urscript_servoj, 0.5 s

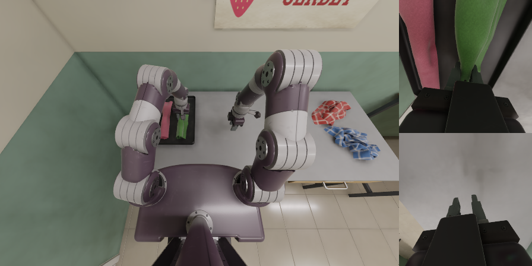R joints 0 21 23 112 1 24 -91, 396 -191 914, 0 0 -100, 100 0 0, 30. L joints -12 47 16 85 -11 33 21, 499 118 847, 0 11 -99, -1 -99 -11, 26. Torso joints 708. Base. Head 0 62. Camera 8 -1 1565, 47 0 -88, 0 -100 0
servoj([0.0070, 0.3614, 0.3985, 1.9624, 0.0093, 0.4130, -1.5912]) # right
rq_move(175) # right
servoj([-0.2134, 0.8146, 0.2826, 1.4856, -0.1905, 0.5825, 0.3595]) # left
rq_move(185) # left
set_torso([0.708])
set_base([0.000, 0.000, 0.0000])
set_head([0.0009, 1.0834])

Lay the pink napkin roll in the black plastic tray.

servoj([-0.2850, 0.7916, 0.2690, 1.4622, -0.4676, 0.7652, 0.6332]) # left
rq_move(198) # left
